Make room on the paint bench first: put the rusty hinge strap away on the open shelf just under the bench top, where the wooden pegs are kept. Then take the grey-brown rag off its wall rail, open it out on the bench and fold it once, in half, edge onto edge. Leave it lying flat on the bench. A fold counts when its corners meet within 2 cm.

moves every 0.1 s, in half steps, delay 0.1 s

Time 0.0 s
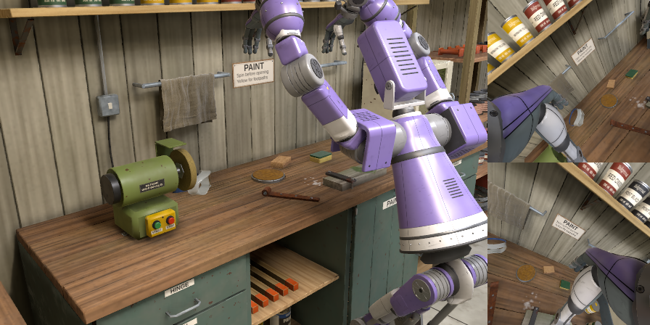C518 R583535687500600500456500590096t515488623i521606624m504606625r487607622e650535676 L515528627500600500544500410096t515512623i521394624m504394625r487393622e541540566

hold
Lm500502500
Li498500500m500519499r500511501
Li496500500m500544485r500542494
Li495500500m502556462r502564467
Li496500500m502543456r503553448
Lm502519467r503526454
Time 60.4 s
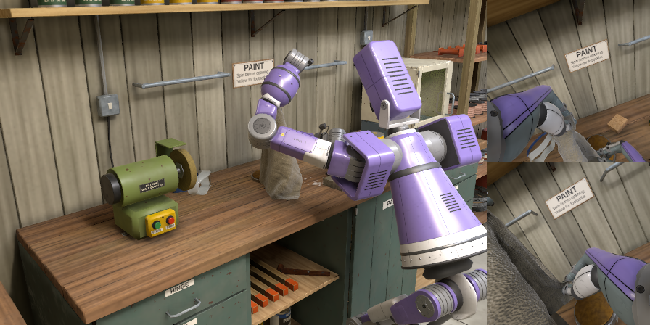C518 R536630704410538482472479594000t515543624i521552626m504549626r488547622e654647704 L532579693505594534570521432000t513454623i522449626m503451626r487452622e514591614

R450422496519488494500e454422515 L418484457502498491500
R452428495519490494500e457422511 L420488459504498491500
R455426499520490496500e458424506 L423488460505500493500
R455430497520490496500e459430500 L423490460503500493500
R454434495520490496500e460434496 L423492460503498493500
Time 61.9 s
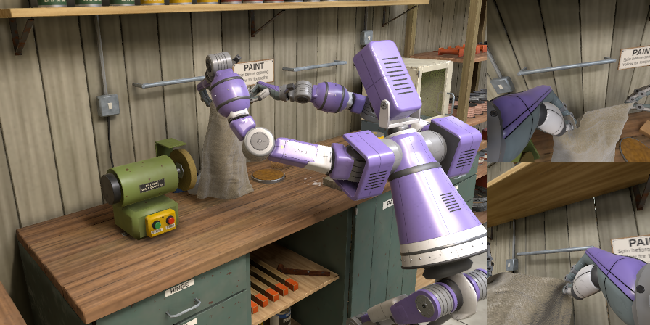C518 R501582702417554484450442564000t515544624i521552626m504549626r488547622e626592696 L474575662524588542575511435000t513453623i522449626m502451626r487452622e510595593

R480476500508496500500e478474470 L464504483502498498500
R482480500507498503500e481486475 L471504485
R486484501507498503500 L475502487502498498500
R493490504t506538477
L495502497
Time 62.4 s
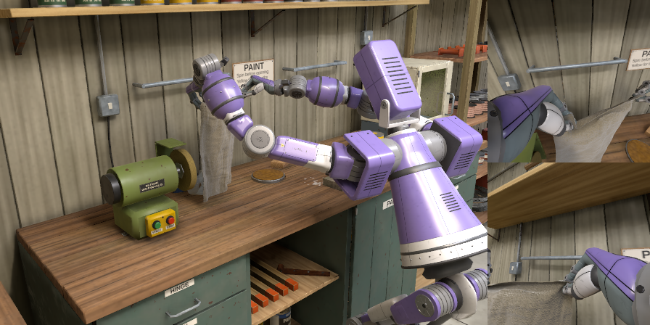C518 R496576701417554485449437558000t515544624i522552626m504549626r488547622e621585688 L466576659525586544576510436000t513453623i522449626m502451626r487452622e511594593

hold
hold
L499500496
hold
hold
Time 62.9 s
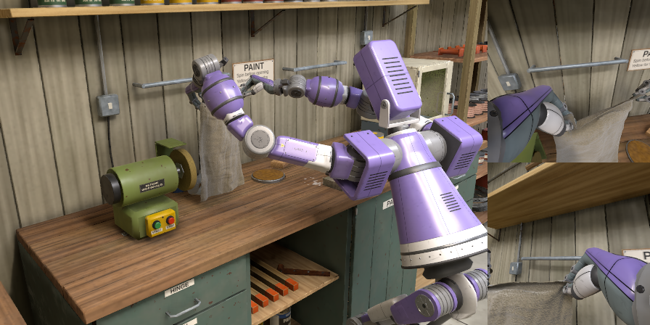C518 R495576701417554485448437558000t515544624i522552626m504549626r488547622e620585687 L466576659525586544576510436000t513453623i522449626m502451626r487452622e511594593

hold
hold
hold
hold
hold
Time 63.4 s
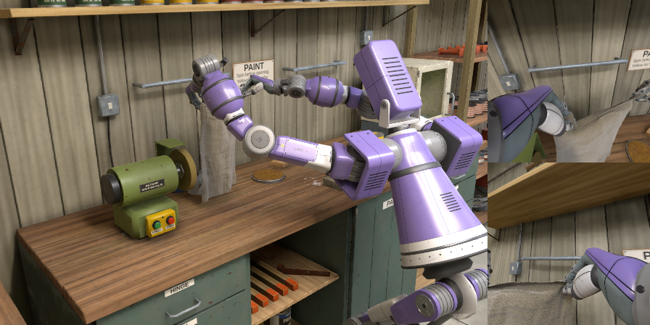C518 R495576701417554485448437558000t515544624i522552626m504549626r488547622e620585687 L466576659525586544576510436000t513453623i522449626m502451626r487452622e511594593

hold
hold
hold
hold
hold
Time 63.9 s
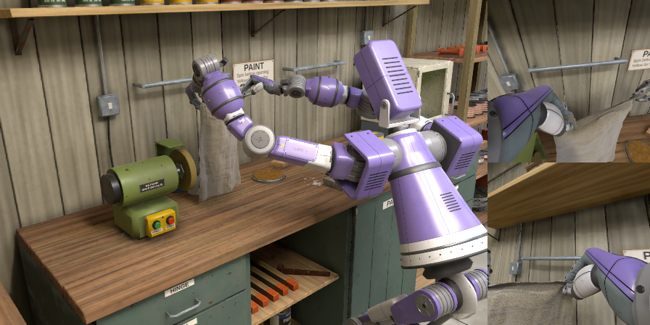C518 R495576701417554485448437558000t515544624i522552626m504549626r488547622e620585687 L466576659525586544576510436000t513453623i522449626m502451626r487452622e511594593

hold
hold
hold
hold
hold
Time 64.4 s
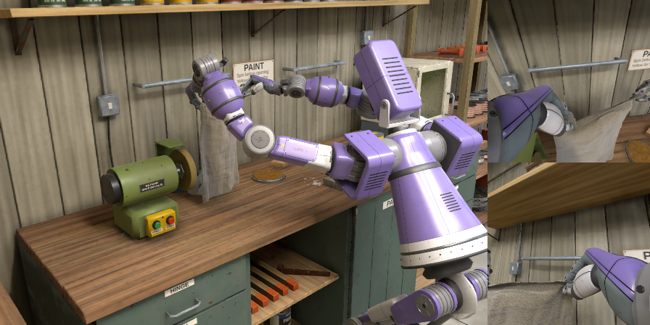C518 R495576701417554485448437558000t515544624i522552626m504549626r488547622e620585687 L466576659525586544576510436000t513453623i522449626m502451626r487452622e511594593

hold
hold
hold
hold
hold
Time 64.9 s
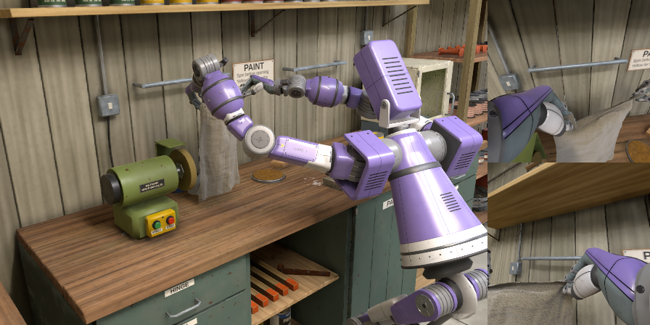C518 R495576701417554485448437558000t515544624i522552626m504549626r488547622e620585687 L466576659525586544576510436000t513453623i522449626m502451626r487452622e511594593

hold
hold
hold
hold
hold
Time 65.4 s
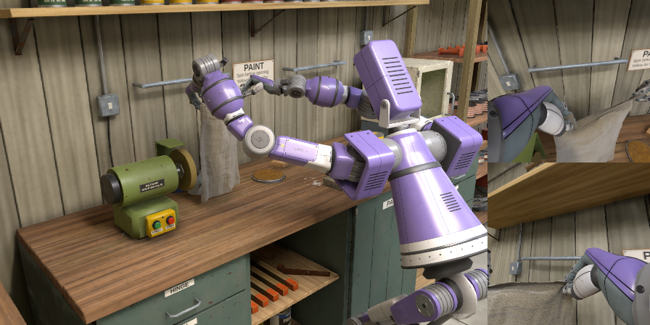C518 R495576701417554485448437558000t515544624i522552626m504549626r488547622e620585687 L466576659525586544576510436000t513453623i522449626m502451626r487452622e511594593

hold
R507506503500502498500 L501504496498500498500
R525528491496502493500 L517526484497502496500
R542550477495502487500 L537550470497506495500
R553562469495502485500 L549564460495508495500
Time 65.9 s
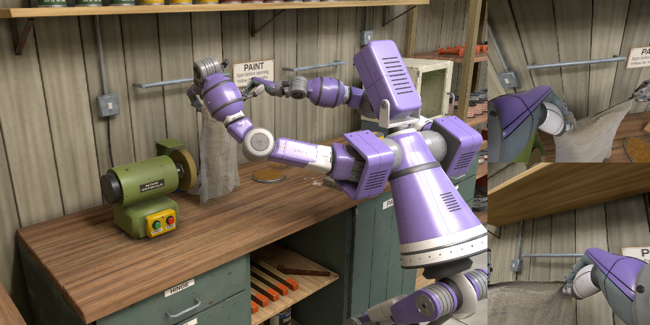C518 R498580699419556485447439559000t515544624i522552626m504549626r488547622e622585689 L468579657527586543576508435000t513453623i522449626m502451626r487452622e510595592

R555562467495502485500 L551564459495508493500
R555564469496502482500e545504534 L549564462496508493500
R555564469496502482500e544500528 L549564462496508493500
R555562467496502482500e537500523 L551564459495508493500
R557564466496502480500e535504522 L553566459495508493500
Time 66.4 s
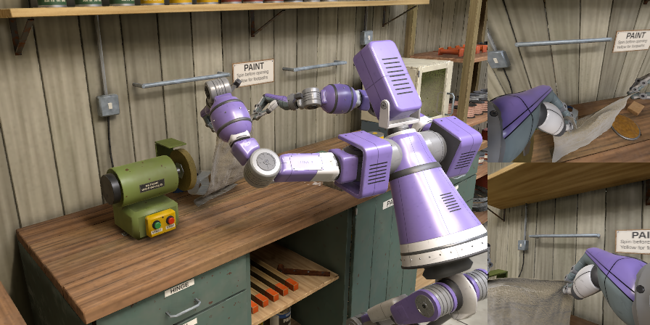C518 R512596690427567484440449562000t515544624i522553626m504549626r488547622e633587699 L482596647534586538571503430000t513453623i522449626m502451626r487452622e512607570

R555564467496500480500e530504518 L553564461495508493500
R555564467496500482500e525504515 L551564461494508491500
R555564467498500482500e525502513 L551564461494508491500
R555564467498500480500e520502510 L551564461495508493500
R555562467498500480500e518502509 L553564461495508493500
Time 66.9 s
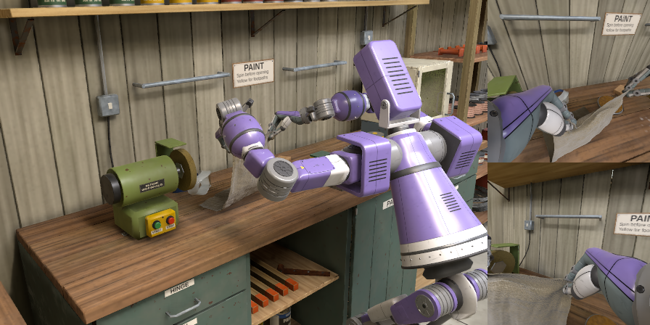C518 R525613680439577482432461563000t515544624i522553626m504549626r488547622e640588704 L495612638542585532566495425000t513453623i522449626m502451626r487452622e523608549

R553562467498500482500e516504509 L551564461495508493500
R553562467498500482500e514504507 L551564461493508493500e544510453
R554564465498500480500e511502506 L553566461493508493500
R554566465498500480500 L553566461495508493500
R554562465498498482500 L551562461495508495500
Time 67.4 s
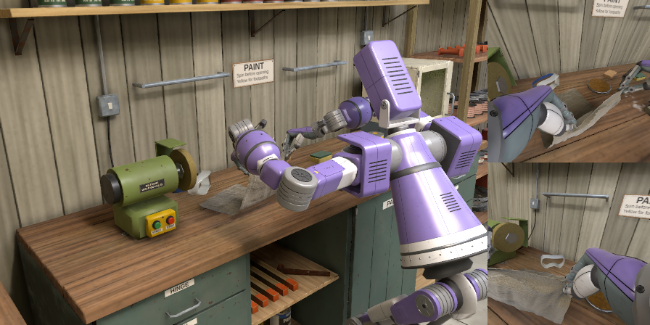C518 R539630670452586481427473563000t515544624i522553627m504549626r488547622e643589705 L509629628548584525561488421000t513453623i522449626m502451626r487452622e534610536

R555564467500498482500 L553564461493508495500
R553562467500498482500e503504504 L554564463493508493500
R552562465500498482500 L551562461493508493500
R552562465500498480500 L551564461493508493500e547512470
R552562465500496480500 L553564461493508495500e544512477
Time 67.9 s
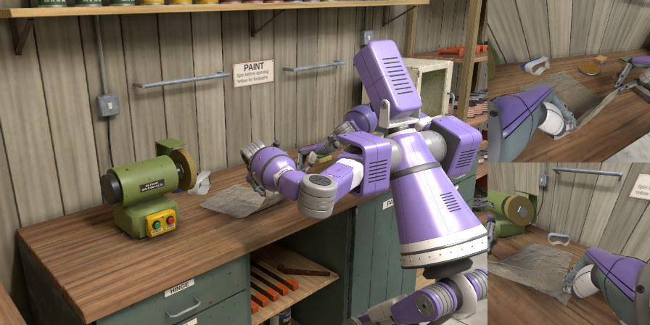C518 R553647660467592479422486561000t515545624i522554627m504548626r488547622e643592706 L523645618554582518555482418000t513453623i522449626m502450626r487452622e547611527

R550562466500496482500 L552560463495508495500e546510476
R547554468501496484500 L546552466495508495500e538504484
R540546474501498485500 L539546472493506495500
R529534482502498489500 L528534478495506497500
R524526487500498492500 L521526484
